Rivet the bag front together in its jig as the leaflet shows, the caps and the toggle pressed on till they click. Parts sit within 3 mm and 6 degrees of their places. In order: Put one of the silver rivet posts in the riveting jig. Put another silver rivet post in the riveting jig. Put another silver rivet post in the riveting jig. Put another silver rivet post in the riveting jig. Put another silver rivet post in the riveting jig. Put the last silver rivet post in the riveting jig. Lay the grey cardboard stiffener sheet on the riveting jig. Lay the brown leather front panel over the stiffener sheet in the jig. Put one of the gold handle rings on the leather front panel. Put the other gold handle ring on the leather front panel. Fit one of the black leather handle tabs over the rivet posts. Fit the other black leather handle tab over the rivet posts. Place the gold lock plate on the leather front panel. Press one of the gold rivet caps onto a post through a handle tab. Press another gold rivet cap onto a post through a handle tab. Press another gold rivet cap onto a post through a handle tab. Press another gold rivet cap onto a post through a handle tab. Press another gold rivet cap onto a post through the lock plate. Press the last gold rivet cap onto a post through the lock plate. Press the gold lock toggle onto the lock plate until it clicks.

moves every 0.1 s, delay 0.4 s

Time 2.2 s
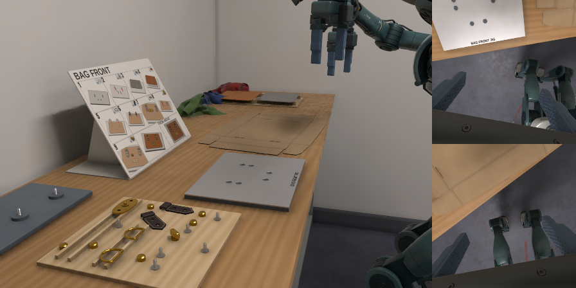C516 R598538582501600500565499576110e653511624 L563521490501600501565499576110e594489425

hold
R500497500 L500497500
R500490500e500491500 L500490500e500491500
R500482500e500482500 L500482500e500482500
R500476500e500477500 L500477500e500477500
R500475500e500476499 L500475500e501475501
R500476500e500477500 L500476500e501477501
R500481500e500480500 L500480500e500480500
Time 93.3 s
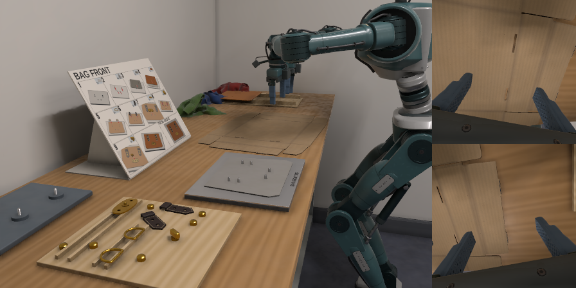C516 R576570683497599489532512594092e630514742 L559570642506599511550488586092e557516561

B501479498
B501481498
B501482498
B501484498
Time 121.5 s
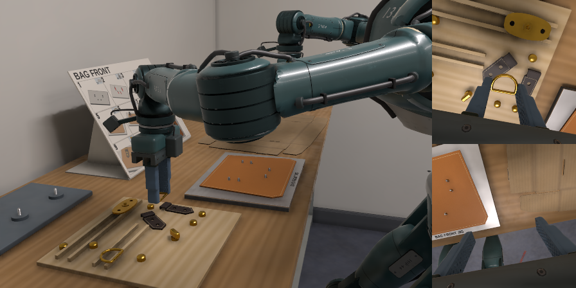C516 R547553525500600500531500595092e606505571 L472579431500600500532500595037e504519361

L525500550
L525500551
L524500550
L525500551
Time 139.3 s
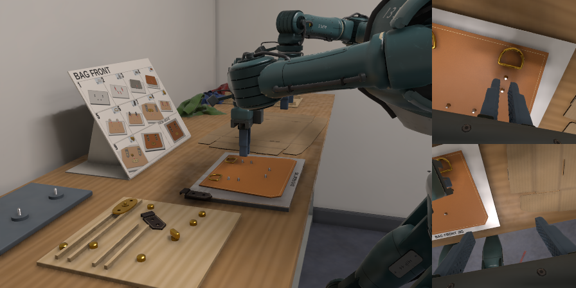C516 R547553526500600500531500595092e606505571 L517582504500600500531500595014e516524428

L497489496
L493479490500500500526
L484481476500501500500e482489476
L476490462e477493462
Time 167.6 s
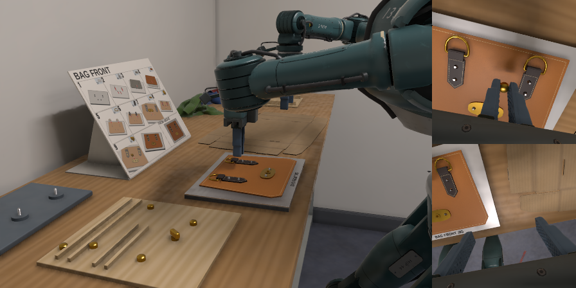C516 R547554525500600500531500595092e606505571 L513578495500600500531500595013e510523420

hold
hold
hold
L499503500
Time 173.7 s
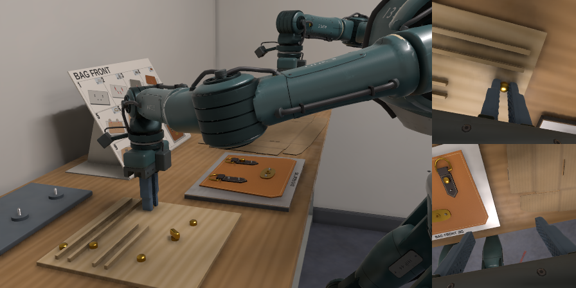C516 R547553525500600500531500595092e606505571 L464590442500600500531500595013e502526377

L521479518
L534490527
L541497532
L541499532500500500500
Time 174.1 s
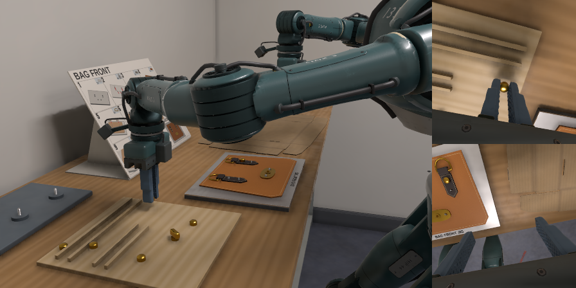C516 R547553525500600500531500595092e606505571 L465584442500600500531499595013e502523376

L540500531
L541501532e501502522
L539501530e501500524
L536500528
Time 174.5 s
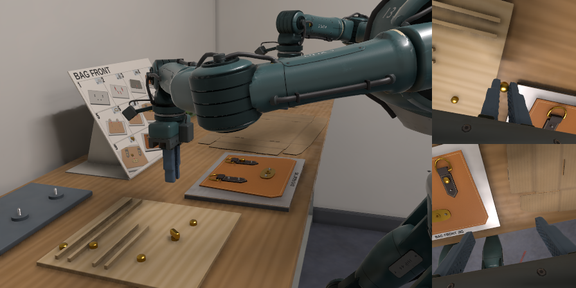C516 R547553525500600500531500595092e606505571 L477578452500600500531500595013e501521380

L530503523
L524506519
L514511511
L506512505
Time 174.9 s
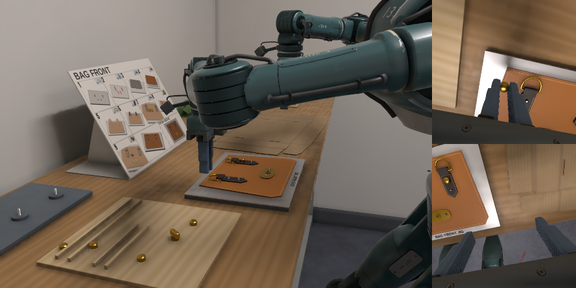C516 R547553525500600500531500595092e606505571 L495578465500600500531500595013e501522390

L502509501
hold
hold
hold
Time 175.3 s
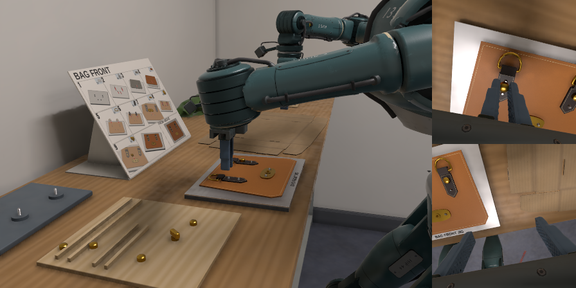C516 R547553526500600500531500595092e606505571 L505580473500600500531500595013e503525397

L501503501
L502506501
L501507500
L500506500
L500507500
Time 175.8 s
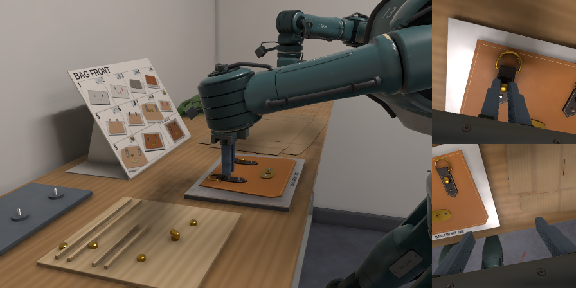C516 R547553525500600500531500595092e606505571 L505583473500600500531500595013e503526398

L500507500
hold
L500505500500500500500
hold
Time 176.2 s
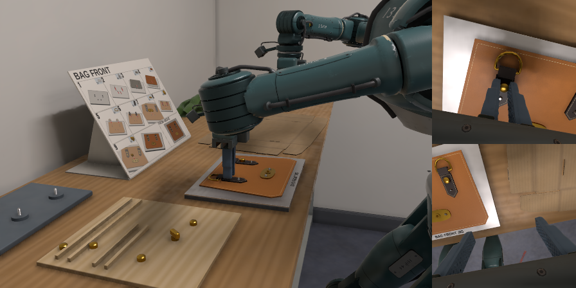C516 R547553525500600500531500595092e606505571 L506585473500600500531500595013e504527398

hold
L500502500
L500500500500500500514
L501500501500500500507
hold
L500500500
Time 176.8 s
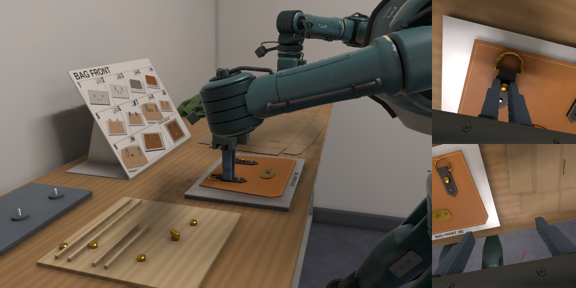C516 R547553525500600500531500595092e606505571 L506586473500600500531500595013e504528398

L499499499
L500493499
L500486499
L497480492
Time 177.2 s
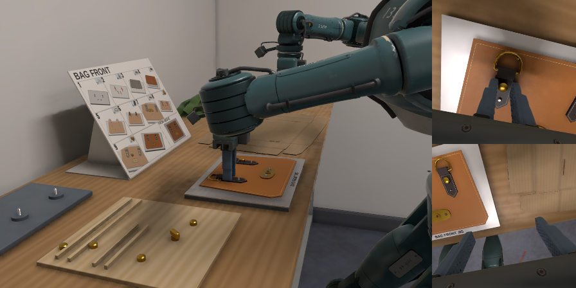C516 R547553525500600500531500595092e606505571 L506586474500600500531500595020e504528398

L493479483500500500504
L488486469e494489469
L484494458
L482499452
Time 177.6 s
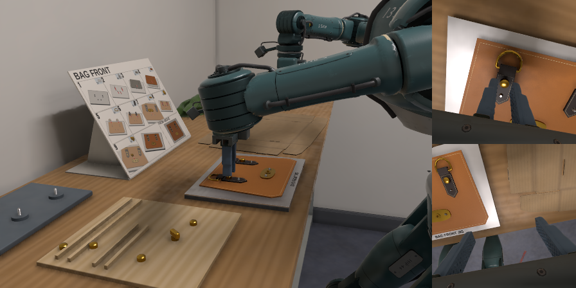C516 R547553526500600500531500595092e606505571 L506582473500600500531500595020e503527398

L482500451
L482500451
L482500451
L483501454
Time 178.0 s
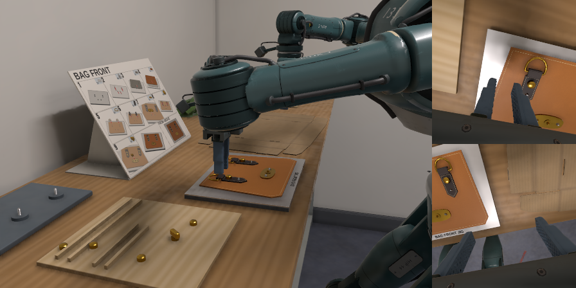C516 R547554525500600500531500595092e606505571 L500577459500600500531500595024e501523386

L484501458e511495463
L487504465e510495471
L490508473e509499478
L494512483e506503488
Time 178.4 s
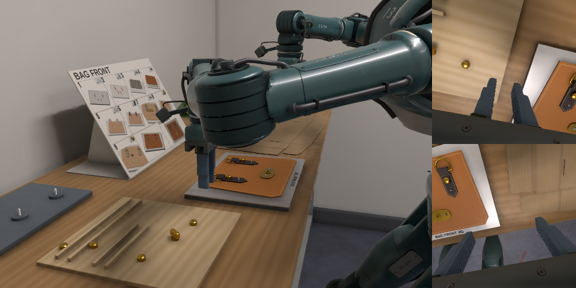C516 R547553525500600500531500595092e606505571 L492577438500600500531500595024e503522366

L497513493e503504495
L499509499e500502501
hold
L500500500
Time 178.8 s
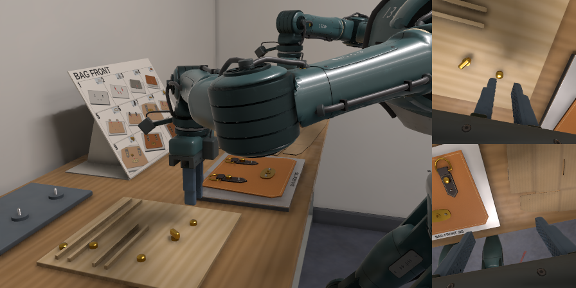C516 R547553525500600500531500595092e606505571 L487579425500600500531500595024e508521353

hold
L500501500
L501507500
L501513500
L501514499
L501512499
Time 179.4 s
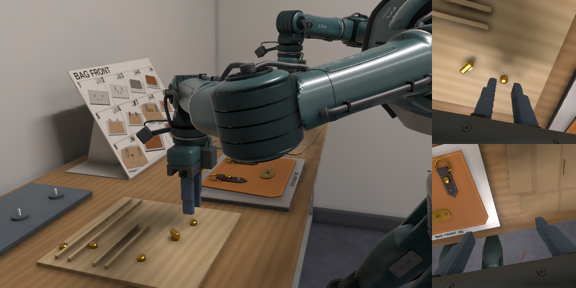C516 R547553525500600500531500595092e606505571 L487583424500600500531500595024e508522352

L500510500
L500507500
L500504500
hold
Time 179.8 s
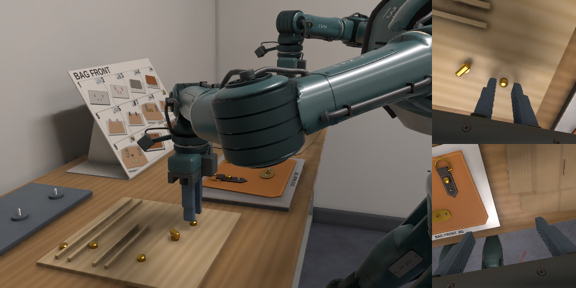C516 R547553525500600500531500595092e606505571 L487587424500600500531500595024e509524352

hold
L500500500500500500476
hold
hold
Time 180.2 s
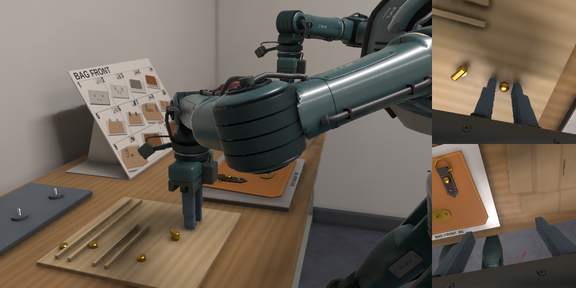C516 R547553525500600500531500595092e606505571 L487590424500600500531500595024e509525352

hold
hold
hold
L500492500
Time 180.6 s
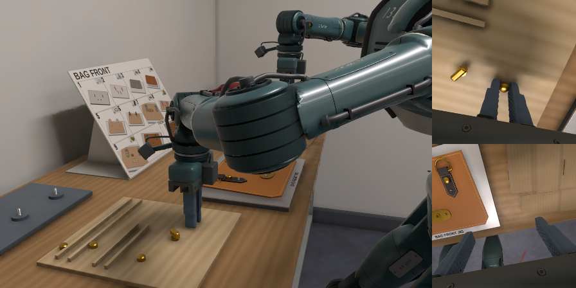C516 R547553525500600500531500595092e606505571 L487590424500600500531500595014e509525352

L500483501
L502475505
L505473512
L511480528
L518491541
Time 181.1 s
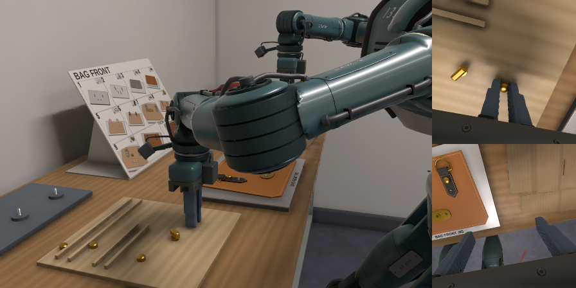C516 R547553525500600500531500595092e606505571 L487589424500600500531500595013e509525352

L521497548e487502540
L521499549e489501543
L521500549e492503545
L520501548e495504546
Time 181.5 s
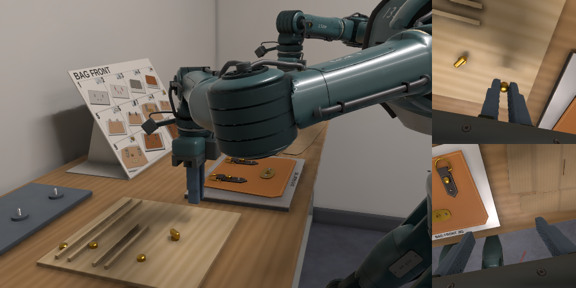C516 R547553525500600500531500595092e606505571 L490579429500600500531500595013e507522356

L521500548
L521500548
L521500549
L521500548
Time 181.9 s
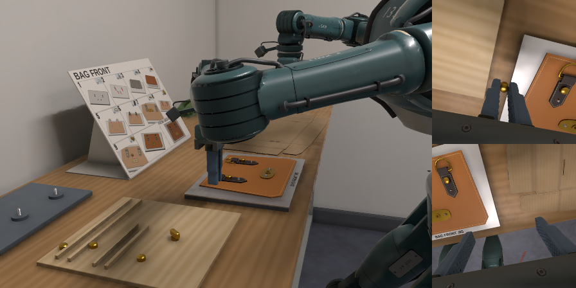C516 R547553525500600500531500595092e606505571 L499578449500600500531500595013e502523374

L521500549
L521500548e513496547
L520500546e516497544
L518500542e518499540
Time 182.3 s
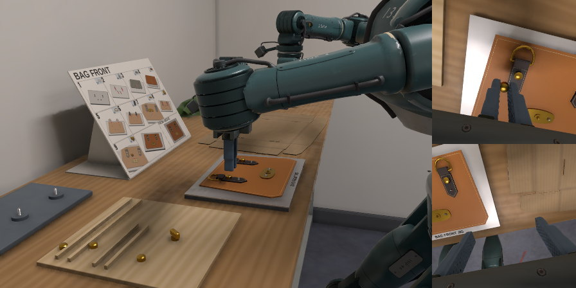C516 R547553525500600500531500595092e606505571 L508578470500600499531501595013e502524395

L515503535e517499533
L512506528
L507510517
L504512508
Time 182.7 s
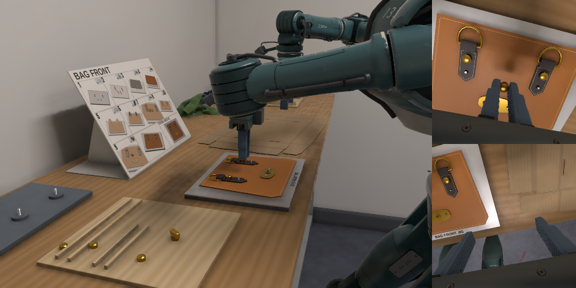C516 R547553525500600500531500595092e606505571 L517578490500600499531501595013e508524415

L501509502
hold
hold
hold
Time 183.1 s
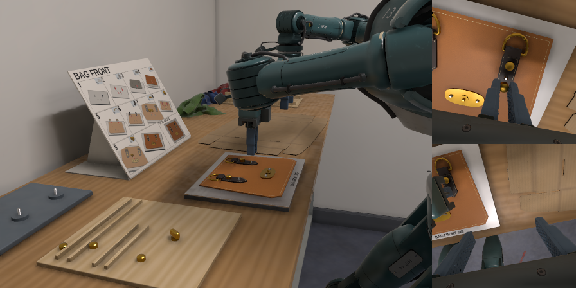C516 R547553526500600500531500595092e606505571 L522581502500600499531501595013e515524427

L498502499
L497505499
L498507499
L499506500
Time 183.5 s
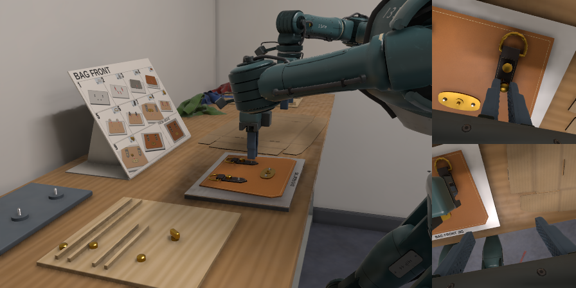C516 R547553525500600500531500595092e606505571 L522583502500600500531500595013e515525427

L500506500
L501507500
hold
hold
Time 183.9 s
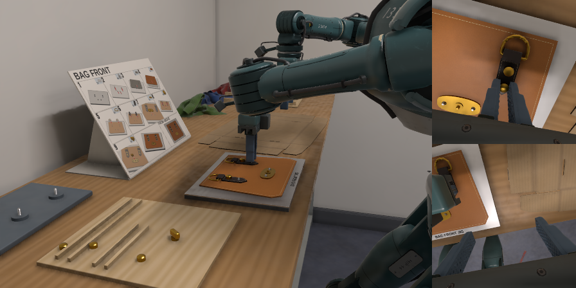C516 R547553525500600500531500595092e606505571 L521585502500600500531500595013e515526427

L500502500
L500501500500500500514
L500500500500500500507
hold
hold
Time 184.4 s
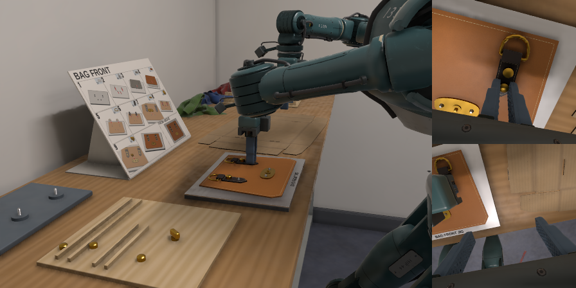C516 R547553525500600500531500595092e606505571 L521586502500600500531500595013e516527427

L500499500
L500493500
L499486498
L496480491
L490479480500500500504
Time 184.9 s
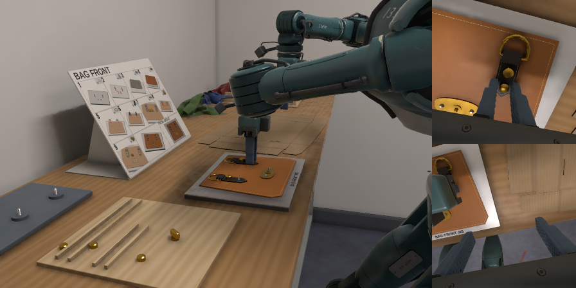C516 R547553525500600500531500595092e606505571 L521586502500600500531500595020e516527427

L482485466
L477495455e478497456
L475500449
L475500448
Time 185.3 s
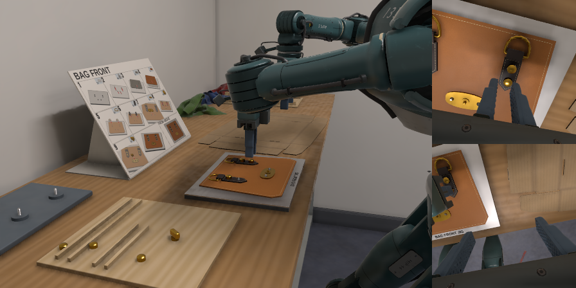C516 R547553526500600500531500595092e606505571 L520580500500600500531500595020e514525425

L475500448
L475500449
L475501449e495496450
L475501449
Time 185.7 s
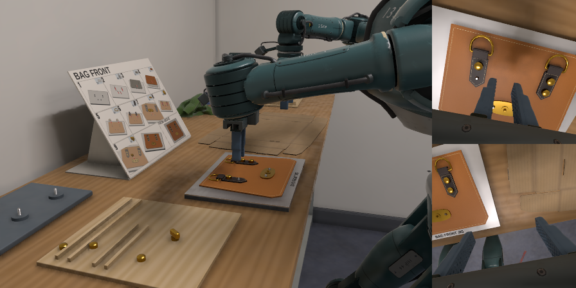C516 R547553525500600500531500595092e606505571 L511577481500600501531500595024e505523408

L475500449
L475500448
L475500448
L475500449
